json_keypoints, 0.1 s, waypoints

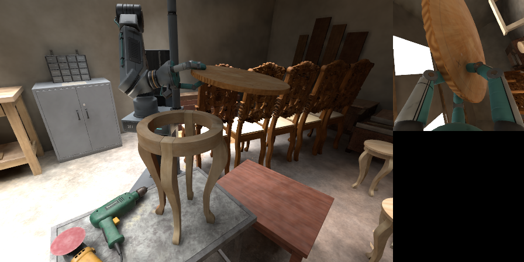R 466 417 1215, -8 97 21, -87 3 -49, 8, tips 0 -6 144, 20 13 146, -5 3 143. Camera 1086 510 1279, -89 -17 -41, -18 98 0
{"arm": {"points": [475.4, 299.7, 1190.0, 478.0, 416.2, 1221.9, 453.6, 417.1, 1208.2], "thumb": [0.0, -6.1, 143.6], "index": [20.0, 13.1, 146.0], "middle": [-5.3, 2.6, 142.8]}}

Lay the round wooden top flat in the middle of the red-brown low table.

{"arm": {"points": [411.4, 388.2, 1180.1, 417.7, 502.6, 1220.5, 384.3, 504.6, 1202.2], "thumb": [0.0, 14.3, 129.8], "index": [-14.1, -7.7, 123.0], "middle": [18.3, -10.6, 122.0]}}
